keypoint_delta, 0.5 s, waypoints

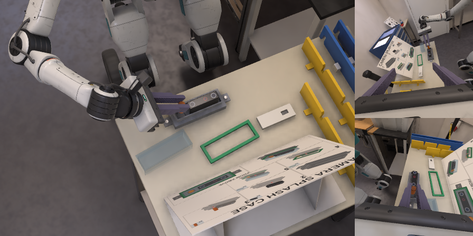R 26 1269 549, 67 68 30, 41 0 -91, 16. L 388 1042 699, -57 54 -62, -54 32 78, 128. Base. Camera 1359, 1 93 37, 100 -1 0

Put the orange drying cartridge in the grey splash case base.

R501504500505501485492501515 L500500500
